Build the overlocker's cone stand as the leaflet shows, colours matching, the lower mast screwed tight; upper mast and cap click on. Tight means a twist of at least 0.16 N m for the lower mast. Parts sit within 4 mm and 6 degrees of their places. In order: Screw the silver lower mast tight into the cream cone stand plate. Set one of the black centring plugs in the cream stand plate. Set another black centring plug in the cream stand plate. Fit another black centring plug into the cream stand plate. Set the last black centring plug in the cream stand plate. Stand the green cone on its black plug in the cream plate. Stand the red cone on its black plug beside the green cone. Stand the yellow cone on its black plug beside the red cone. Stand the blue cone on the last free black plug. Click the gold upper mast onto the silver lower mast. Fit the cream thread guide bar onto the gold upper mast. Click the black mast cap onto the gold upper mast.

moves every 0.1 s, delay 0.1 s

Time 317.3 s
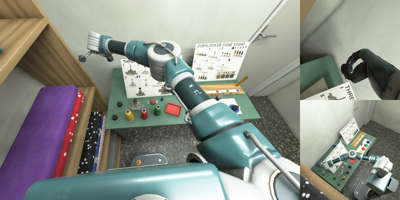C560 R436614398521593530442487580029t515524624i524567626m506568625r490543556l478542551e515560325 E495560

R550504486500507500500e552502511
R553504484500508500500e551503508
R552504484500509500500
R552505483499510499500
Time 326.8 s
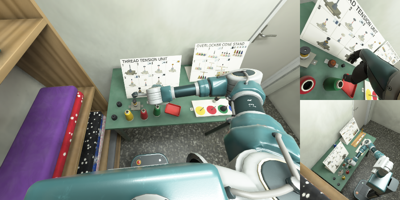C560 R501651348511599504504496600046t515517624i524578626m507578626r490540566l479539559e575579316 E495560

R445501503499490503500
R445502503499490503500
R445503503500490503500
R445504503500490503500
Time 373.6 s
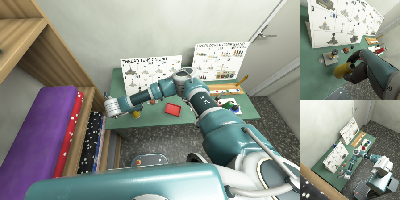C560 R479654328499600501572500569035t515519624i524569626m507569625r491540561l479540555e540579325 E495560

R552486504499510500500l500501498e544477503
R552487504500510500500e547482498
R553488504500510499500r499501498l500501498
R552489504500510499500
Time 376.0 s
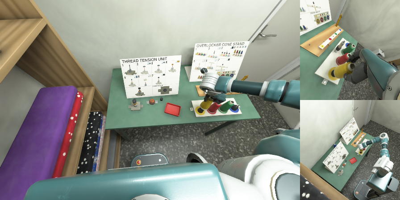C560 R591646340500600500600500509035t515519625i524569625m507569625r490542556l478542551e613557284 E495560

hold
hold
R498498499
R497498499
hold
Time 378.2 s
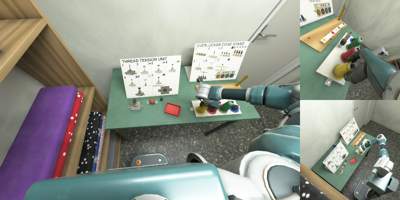C560 R591664340499600503600501509035t515518625i524568625m506569625r490542556l478542551e610564289 E495560

Rt500504500i500498500m500499500
R499498499t499500500i500501500m501501500
R499497499t500499500i500502500m500502500
R499495499t500499500i500502500m500502500
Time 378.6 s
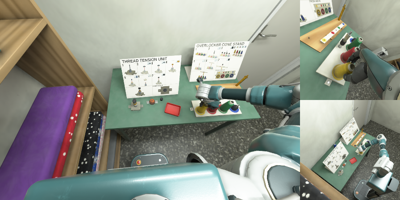C560 R591664340499600503600501508038t515517625i524570626m507570625r490542556l478542551e610564289 E495560

R499486499t500498500i500502500m500503500
R498476499500501500500t500495500i500507500m500507500r500499501l500499501
R494467501500507500500i500510500m500509500r500497503
R487463503500515500500t500498500i500508500r500498506l500498505
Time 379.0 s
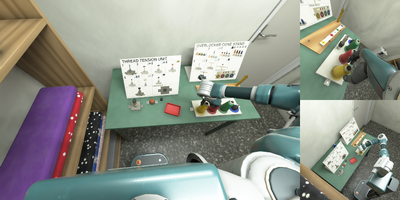C560 R590655340499600503600501504049t515513625i524576626m506577625r490541557l478541552e611561287 E495560

R474471508500523500500l500499504e486494523
R460484514500528500500l501498504
R453497517500531499500r500500502l501499504
R453505515500533499500r500500502
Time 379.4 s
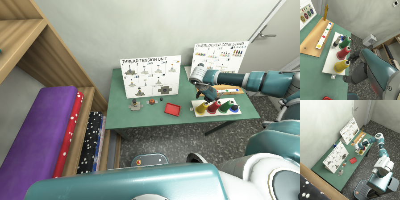C560 R576647346500600504594501466053t515512625i524580626m506580625r490540562l479539557e602561300 E495560

R454509514500533500500t500501500r500500502
R455510514500532500500r500500502
R455511514500530500500r500500502l500500501
R456511513500525500500
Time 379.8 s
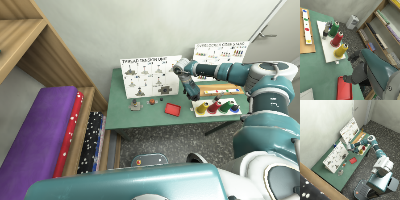C560 R557652352502600503567501426052t515513625i524580626m506580625r490540565l479539559e585569313 E495560

R464509511500517501500
R474506508501509501500
R486503503501504500500
hold
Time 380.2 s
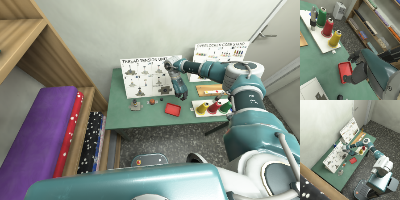C560 R545655355502600502553501415052t515513625i524580626m506580625r490540566l479539560e575574318 E495560

hold
R500499499
hold
hold
B501498500
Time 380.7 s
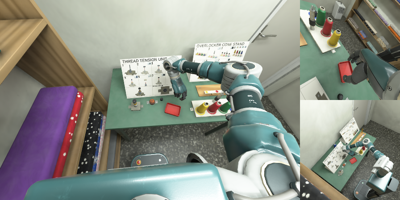C560 R545655355502600502553501415052t515513625i524580626m506580625r490540566l479539560e575574318 E495560

B504494500
B508487500
B512480500
B515474500
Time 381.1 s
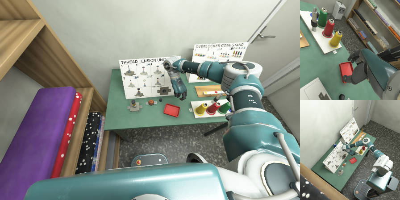C560 R546655356502600502553501415052t515513625i524580626m506580625r490540566l479539560e576574318 E495560

B519468500
B522463500
B525458500
B527455500
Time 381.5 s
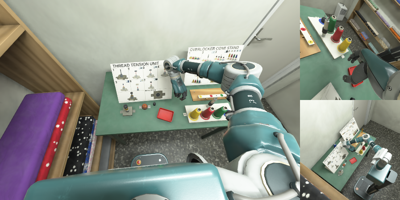C560 R546655356502600502553501415052t515513625i524580626m506580625r490540566l479539560e575574318 E495560

B529452500
B530450500
B531448500
B531447500
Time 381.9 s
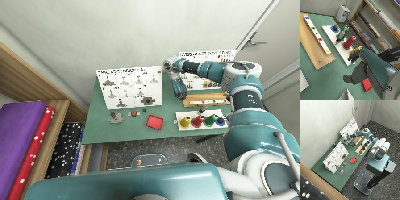C560 R545655355502600502553501415052t515513625i524580626m506580625r490540566l479539560e575574318 E495560

B531447500
B530449500
B529451500
B527454500
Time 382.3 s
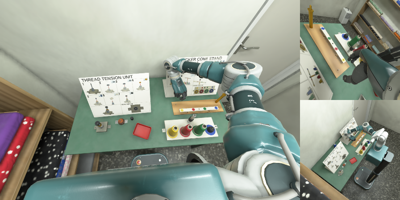C560 R545655355502600502553501415052t515513625i524580626m506580625r490540566l479539560e575574318 E495560

B525458500
B523463499
B520467499
B516472500
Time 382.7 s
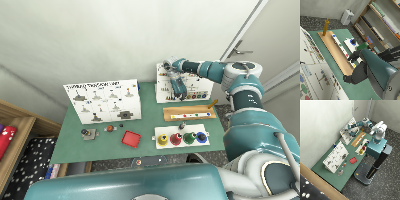C560 R545655355502600502553501415052t515513625i524580626m506580625r490540566l479539560e574574317 E495560

B512479501
B509486500
B505492500
hold
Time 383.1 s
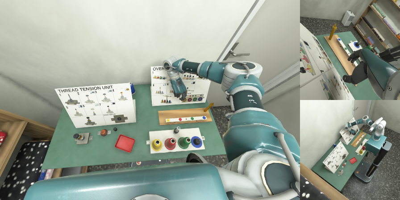C560 R545655355502600502553501415052t515513625i524580626m506580625r490540566l479539560e574574317 E495560

hold
hold
hold
hold
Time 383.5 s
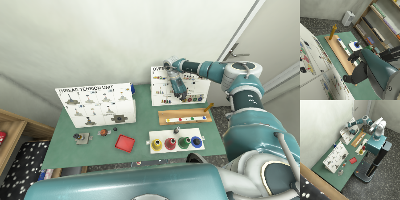C560 R545655355502600502553501415052t515513625i524580626m506580625r490540566l479539560e575574318 E495560

R499486500500503500500
R496470500500507501500
R489459502499512502500e502477504
R481456505498517503500e494468509
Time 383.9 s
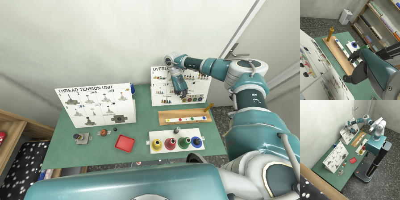C560 R543645356501600502545501410052t515513625i524580626m506580625r490540566l479539560e576568318 E495560

R471458510498522504500e487475510
R463464512499524504500e483488510
R457472513499526505500
R454478515500528505500
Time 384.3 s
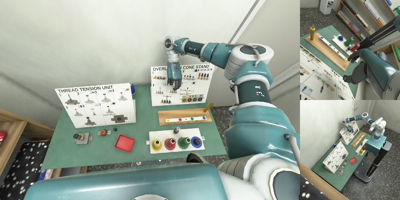C560 R528628361494600500511501401052t515513625i524580626m506580625r490540566l479539560e570561322 E495560

R452483515500529505500
R451488515501529506500
R450492515502530506500
R450494515503531506500
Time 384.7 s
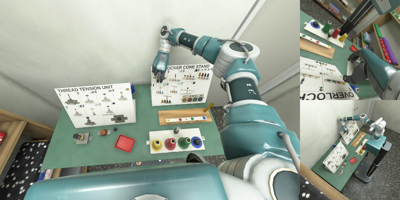C560 R507622368488599505467500405052t515513625i524580626m506580625r490540566l479539560e563562325 E495560

R449497515503531506500
R449500514504531505500
R448504514505531504500
R449508514505530504500
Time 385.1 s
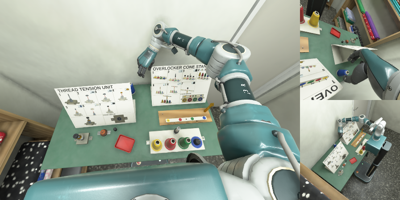C560 R485622375486598515428500430052t515513625i524580626m506580625r490540566l479539560e558564326 E495560

R450515514506529504500
R453523513506527503500
R459532511506525503500
R466540509506524502500
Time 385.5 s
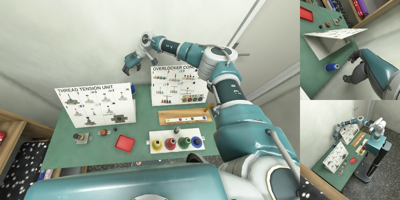C560 R466631382490596526407500465052t515513625i524580626m506580625r490540566l479539560e551568327 E495560

R475546505506522501500
R484548502505518501500
R492541500504511501500
R497532499503505500500
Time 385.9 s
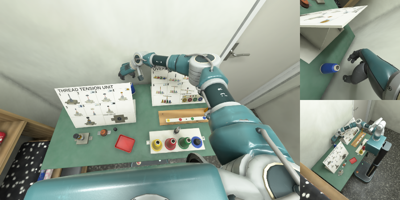C560 R459650384496594533400499490052t515513625i524580626m506580625r490540566l479539560e544575326 E495560

R499518498
hold
R500500498
hold
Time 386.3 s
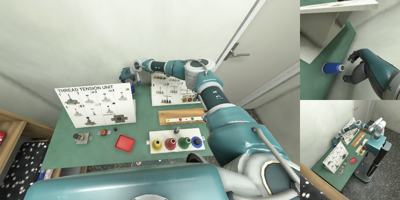C560 R459654384497594534400500492052t515513625i524580626m506580625r490540566l479539560e543577325 E495560

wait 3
R499500498
hold
hold
R499499498
hold
R500506498
R501519496500501500500
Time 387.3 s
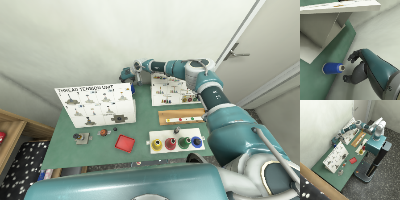C560 R459655384497594535400500491052t515513625i524580626m506580625r490540566l479539560e543578325 E495560

R501528495i500499500m500499500
R500527496t501506499i499497499m500497499r500500499l500501499
R499520498t500502500i500497500m500498500r500500501l500501500
R499510499t500505500i500495500m500495500
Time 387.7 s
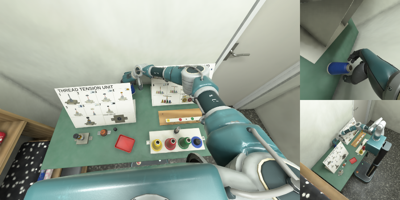C560 R459666383497594534400500492047t515516624i524578625m506578625r490540565l478539559e540585322 E495560

R499503499t500504500i500495500r500500501
R500501499i500495500m500495500
R500501498t500505500i500495500m500495500
R499501498t500499500i500499500m500495500
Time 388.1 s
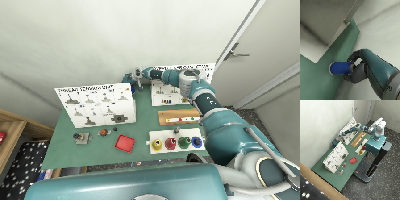C560 R459668384497594534400500492039t515519625i524573625m506573625r490540566l478540560e539586322 E495560

Ri500501500m500495500
Rt500503500i500498500m500499500
Rt501510498i500496499m500499499r500500498l501500499
Rr500500497l501500497
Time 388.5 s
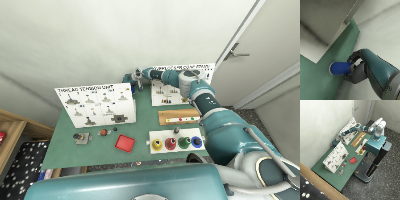C560 R459668384497594534400500492038t515519625i524572625m506570626r490540566l478540560e539587322 E495560

R500497498r500500497
R499485498500498500500i499496499m500497499r500500497
R500469499500495500500i499495499m500496499r500500497l500500498
R502455497500489500500t500508499i499494499r500500497l500500498
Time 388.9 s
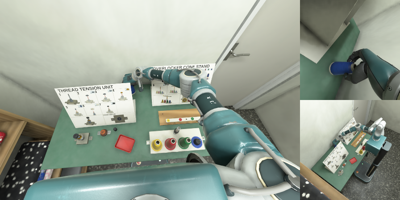C560 R459664383496594534400500490036t515521624i524573625m506571625r490540563l479540557e542583323 E495560

R505448494500484500500t501509499m500495499r500500497l500500498
R509445491500481500500t501511498i499493499r500500497l500501498
R513445488499480500500t501512498l500501498
R518449484499478500500r500501498l500501498
